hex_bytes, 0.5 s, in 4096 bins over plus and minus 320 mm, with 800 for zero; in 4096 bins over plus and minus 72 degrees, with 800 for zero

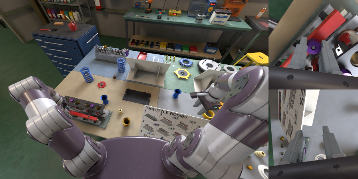R 365 531 272, -1 100 0, -12 0 99, 38. L -517 723 361, 0 100 0, -29 0 96, 26. Base. Head 0 52. Camera 1605, 0 79 61, 100 0 0

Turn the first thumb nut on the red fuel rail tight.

80080080080080080099C8008038007F9803CA1FF3800800800800800
